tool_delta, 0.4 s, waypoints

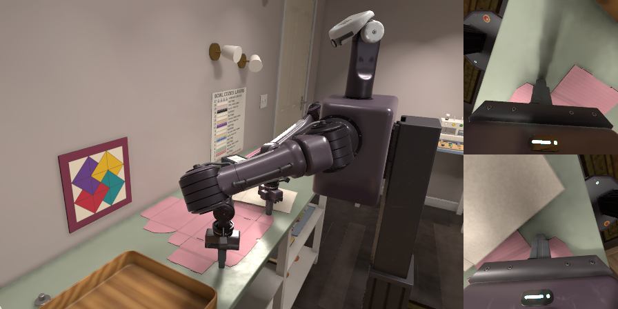R 192 685 1235, 1 100 1, 60 0 -80, 0. L -7 684 873, 0 100 0, -100 0 6, 0. Base. Camera 1517, 1 32 95, 100 -4 0

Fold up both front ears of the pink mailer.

R470518499500500501501 L529511500500500500501 B500500500
